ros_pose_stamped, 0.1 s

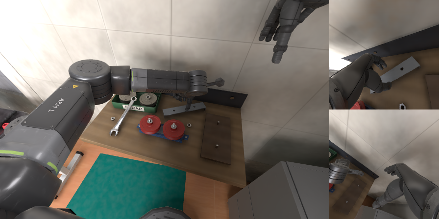R 473 -160 1264, 0 0 -100, 100 0 0, 96, tips 15 -12 123, 21 106 124, 4 106 125, -13 107 122, -28 104 102. L 568 31 937, 0 1 -100, -89 -46 0, 48, tips 15 -16 124, 24 -78 126, 6 -78 126, -9 -40 66, -21 -39 60. Base. Head 14 46. Camera 82 -3 1414, 66 18 -73, 24 -97 -2
right_pose: {position: {x: 0.4725, y: -0.1599, z: 1.2638}, orientation: {x: 0.707, y: 0.707, z: 0.001, w: 0.000}}
right_gripper: {position: 0.0960}
right_thumb: {thumb_x: 0.0149, thumb_y: -0.0120, thumb_z: 0.1231}
right_index: {index_x: 0.0211, index_y: 0.1057, index_z: 0.1242}
right_middle: {middle_x: 0.0039, middle_y: 0.1063, middle_z: 0.1253}
right_ring: {ring_x: -0.0125, ring_y: 0.1067, ring_z: 0.1216}
right_little: {little_x: -0.0282, little_y: 0.1044, little_z: 0.1022}
left_pose: {position: {x: 0.5684, y: 0.0306, z: 0.9366}, orientation: {x: -0.853, y: 0.522, z: 0.003, w: 0.002}}
left_gripper: {position: 0.0478}
left_thumb: {thumb_x: 0.0147, thumb_y: -0.0155, thumb_z: 0.1244}
left_index: {index_x: 0.0241, index_y: -0.0783, index_z: 0.1259}
left_middle: {middle_x: 0.0061, middle_y: -0.0783, middle_z: 0.1257}
left_ring: {ring_x: -0.0095, ring_y: -0.0404, ring_z: 0.0655}
left_little: {little_x: -0.0215, little_y: -0.0388, little_z: 0.0596}
base: {forward: 0.0000, left: 0.0000, turn_left: 0.000}
head: {pan: 0.245, tilt: 0.802}

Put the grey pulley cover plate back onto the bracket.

right_pose: {position: {x: 0.4726, y: -0.1597, z: 1.2638}, orientation: {x: 0.707, y: 0.707, z: 0.001, w: 0.001}}
left_pose: {position: {x: 0.5680, y: 0.0308, z: 0.9297}, orientation: {x: -0.853, y: 0.522, z: 0.003, w: 0.002}}
left_gripper: {position: 0.0490}
left_thumb: {thumb_x: 0.0147, thumb_y: -0.0151, thumb_z: 0.1240}
left_index: {index_x: 0.0241, index_y: -0.0781, index_z: 0.1258}
left_middle: {middle_x: 0.0061, middle_y: -0.0793, middle_z: 0.1257}
left_ring: {ring_x: -0.0095, ring_y: -0.0404, ring_z: 0.0653}
left_little: {little_x: -0.0213, little_y: -0.0387, little_z: 0.0595}
